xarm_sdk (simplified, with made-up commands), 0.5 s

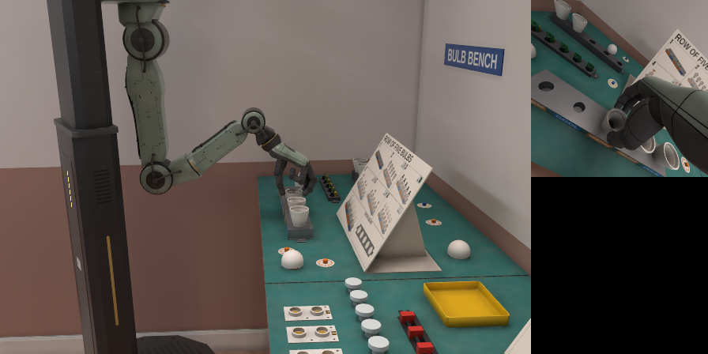R 457 -197 85, 0 0 -100, 87 -49 0, 50, tips 19 21 149, 31 90 150, 8 91 150, -14 52 68. Base. Camera -460 -1529 593, 50 82 -28, 85 -53 -2
arm.set_servo_cartesian([457.0, -197.4, 84.7, -179.9, -0.3, 60.4])
arm.set_gripper_position(372)
arm.move_thumb(19.0, 21.0, 148.9)
arm.move_index(31.2, 90.1, 150.3)
arm.move_middle(8.2, 90.8, 149.9)
arm.move_ring(-13.9, 51.5, 67.6)
base.move(0.0, 0.0, 0.0)

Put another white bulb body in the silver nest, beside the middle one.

arm.set_servo_cartesian([457.0, -197.4, 84.5, -179.9, -0.3, 60.4])
arm.set_gripper_position(483)
arm.move_thumb(18.9, 12.9, 148.9)
arm.move_index(31.2, 98.2, 150.2)
arm.move_middle(8.3, 97.9, 149.9)
arm.move_ring(-13.8, 50.5, 73.6)
